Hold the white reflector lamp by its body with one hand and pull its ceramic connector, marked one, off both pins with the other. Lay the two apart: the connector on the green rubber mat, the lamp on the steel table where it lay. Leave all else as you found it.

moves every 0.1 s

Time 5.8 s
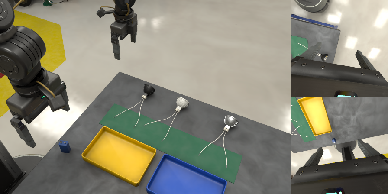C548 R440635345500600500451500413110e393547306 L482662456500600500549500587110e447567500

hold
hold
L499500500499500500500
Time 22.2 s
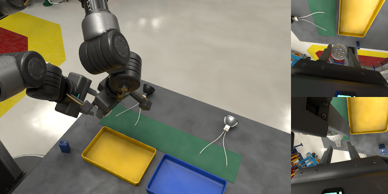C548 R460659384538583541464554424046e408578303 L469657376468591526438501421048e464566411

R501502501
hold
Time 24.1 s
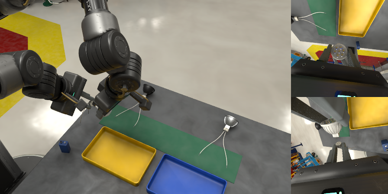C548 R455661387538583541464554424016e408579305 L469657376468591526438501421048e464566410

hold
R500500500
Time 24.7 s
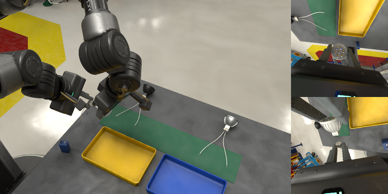C548 R455661388538583541464554424016e409579305 L469657376468591526438501421048e464566410

hold
hold
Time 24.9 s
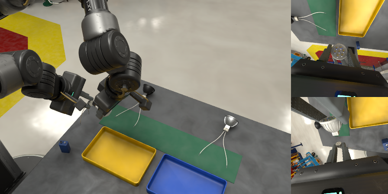C548 R455661388538583541464554424016e409579305 L469657376468591526438501421048e464566410

hold
hold
hold
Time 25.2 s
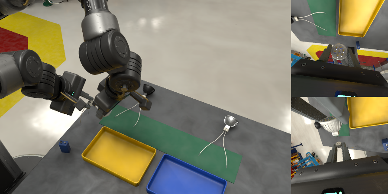C548 R455661388538583541464554424016e409579305 L469657376468591526438501421048e464566410

R502499501503504501500 L505501503499496499500
R506499502505509503500 L511502507499492498500
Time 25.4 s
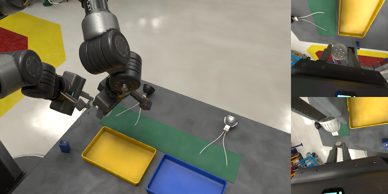C548 R455661388538583541464554424016e409580305 L469657376468591526439501421048e465567411

R510499504508515505500 L518503511498487497500
R513499505510519507500 L523503514498484497500
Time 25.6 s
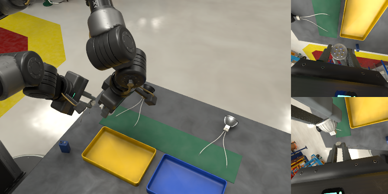C548 R457661388540582542453557433016e409582305 L473658378468592521447501415048e466568415

R514499505512521507500 L527504516498482496500
R514499505512522507500 L529504516498481496500
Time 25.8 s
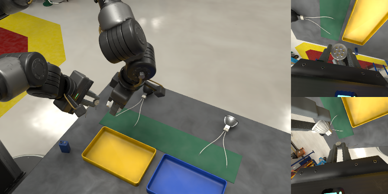C548 R460661389542580543441560445016e410584305 L478659381468593515458501409048e469569421

R514498505513522507500 L530504516498480496500
R514498504512522508500 L529504516498480496500
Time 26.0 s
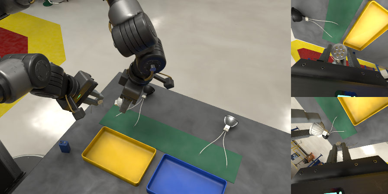C548 R463661390545578543431561461016e410587305 L485659384469594509472500404048e470571426

R514498504512522508500 L529505517498480495500
R514498505512522507500 L529504517498480495500
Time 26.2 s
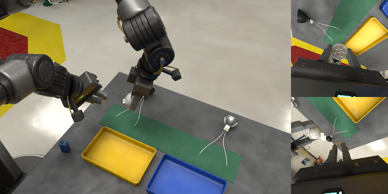C548 R465660391546578543424559474016e411590306 L489660387470595505482500402048e472573431

R514499505512522507500 L530504517498480495500
R514499504513522507500 L531504517498480495500
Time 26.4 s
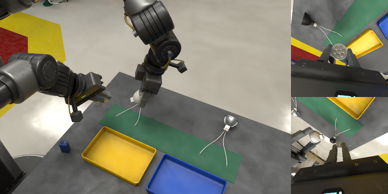C548 R468660392549576542418557491016e412593307 L495661390473596499496498400048e473575436

R515499504513522508500 L531504517498480496500
R515499504512522508500 L530504517498480496500
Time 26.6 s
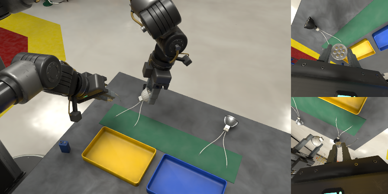C548 R472660393552575541415551515016e412596308 L504662394477597493514496401048e474577440

R514498504512521507500 L530504517498480495500
R514498504512522507500 L530504517498480495500
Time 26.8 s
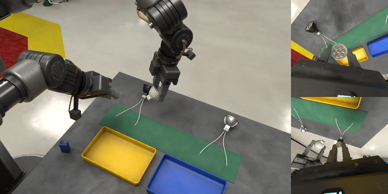C548 R475660393554574539416544532016e413598310 L510663398481598488528494404048e474579443

R514499503512522507500 L530503518498480495500
R513500503512522508500 L530504518498480496500
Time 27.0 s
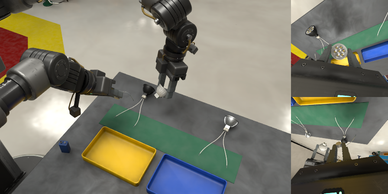C548 R478659394556574537420537548016e413600312 L516664401486598485541491409048e475581446

R513502503513522508500 L531505518498480496500
R513504503512522507500 L531507517498480495500
